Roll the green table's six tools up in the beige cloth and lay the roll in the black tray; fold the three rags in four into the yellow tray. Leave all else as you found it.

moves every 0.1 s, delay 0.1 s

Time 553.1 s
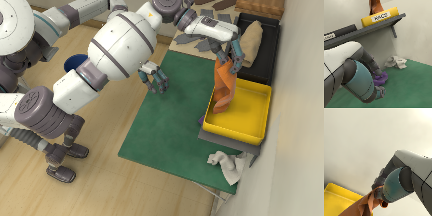C556 R551645384541585466574447458000t517548654i530562655m505564656e420654351 L494746442540579453426558534030t521467653i530417655m506417655e430723590

R513512495
R514513496
R514512496
R513511496e504505504
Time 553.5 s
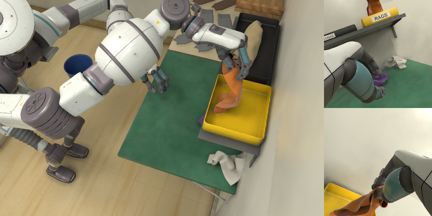C556 R557650382541585466574447458000t517548654i530562655m505564656e423657353 L494746442540579453426558534030t521467653i530417655m506417655e430723590

R513512495e503505503
R513512495
R513513495
R514513495
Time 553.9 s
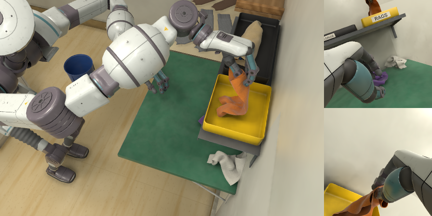C556 R562655380541585466574447458000t517548654i530562655m505564656e425660355 L494746442540579453426558534030t521467653i530417655m506417655e430723590

R514512496
R513512496
R512512495
R511512495
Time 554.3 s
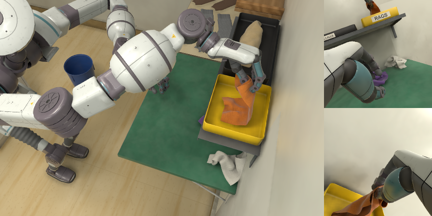C556 R568660379541585466574447458000t517548654i530562655m505564656e427663357 L494746442540579453426558534030t521467653i530417655m506417655e430723590

R511511496
R510512498500498499500
R508512497500496500500
R507512496500494500500e498505490
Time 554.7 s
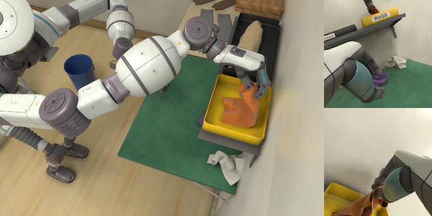C556 R572665377542584467574447459000t517548654i530562655m505564656e429667358 L494746442540579453426558534030t521467653i530417655m506417655e430723590

R506510496500493500500
R505508497500493499500
R503506498501495499500
R502504499501497500500
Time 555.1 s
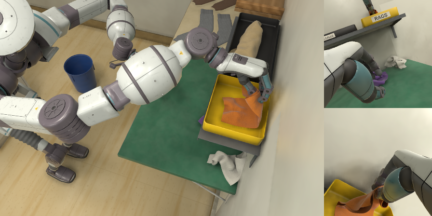C556 R575669376545584471578447466000t517548654i530562655m505564656e428669353 L494746442540579453426558534030t521467653i530417655m506417655e430723590

hold
hold
hold
hold
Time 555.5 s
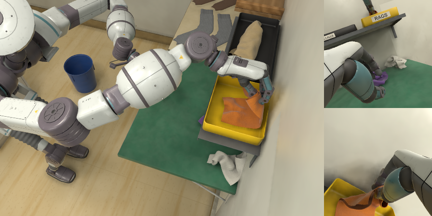C556 R575670376545585472578447467000t517548654i530562655m505564656e428669353 L494746442540579453426558534030t521467653i530417655m506417655e430723590

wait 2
R499501500
R498502501500500501500
R496504501501499502500
R495506501502498503500
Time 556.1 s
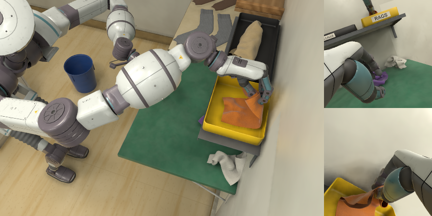C556 R574670376544585473579448468000t517548654i530562655m505564656e428669352 L494746442540579453426558534030t521467653i530417655m506417655e430723590

R494508500502498504500
R493509501502498504500
R493509502503498504500
R493508502503498504500
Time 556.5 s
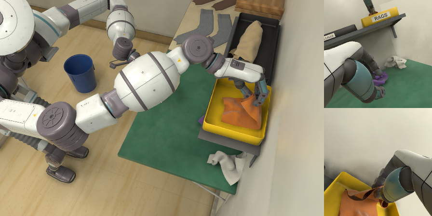C556 R572674377541588477583454468000t517548654i530562655m505564656e427671349 L494746442540579453426558534030t521467653i530417655m506417655e430723590

R493507502502498504500
R493508502502498504500
R493508501502498505500
R493509501502498505500
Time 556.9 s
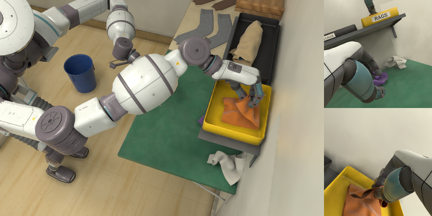C556 R568678378536591480586460469000t517548654i530562655m505564656e426672347 L494746442540579453426558534030t521467653i530417655m506417655e430723590

R492508501502498504500
R492508502502498504500
R492507501502498504500
R493507501502498504500
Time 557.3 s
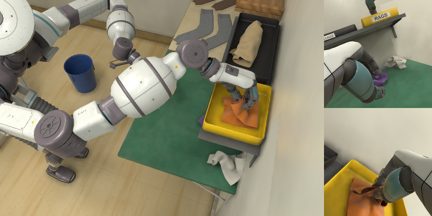C556 R565681379531594484589465471000t517548654i530562655m505564656e425673344 L494746442540579453426558534030t521467653i530417655m506417655e430723590

R493506501502498504500e497500495
R492506502502498504500e497499495
R491506501502498503500e497500493
R491507501502497503500
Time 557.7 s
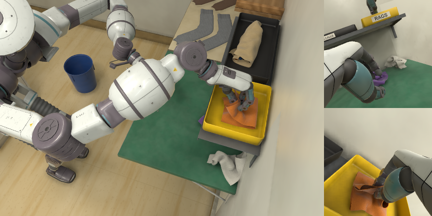C556 R561684379527595487592471473000t517548654i530562655m505564656e424674342 L494746442540579453426558534030t521467653i530417655m506417655e430723590

R492506501502497504500
R493505501
R495504501501499502500
R497503501501499502500
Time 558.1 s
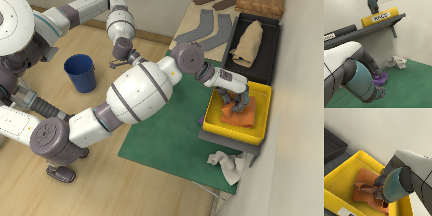C556 R558686380524597490593474475000t517548654i530562655m505564656e423675339 L494746442540579453426558534030t521467653i530417655m506417655e430723590

hold
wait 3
Rt506515496i499492497m501493497
Rt505507497i500500499m501500497
Rt505494499i500512500m501512499
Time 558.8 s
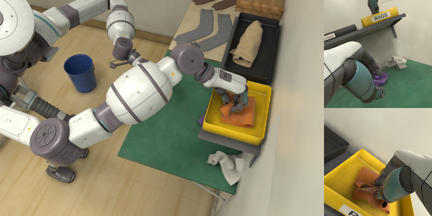C556 R558687380523597491594476475000t517548654i530562655m505564656e423675340 L494746442540579453426558534030t521467653i530417655m506417655e430723590

Rt505487499i500517501m501518500
Rt505485500i500518500m501516499
Rm500508500
Rt500496500i500505499
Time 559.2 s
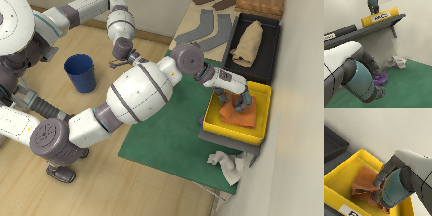C556 R558687380523597491594476475023t522536653i530579655m506581655e423675340 L494746442540579453426558534030t521467653i530417655m506417655e430723590

Ri500501500
Rm500499500
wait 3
R499500500
hold
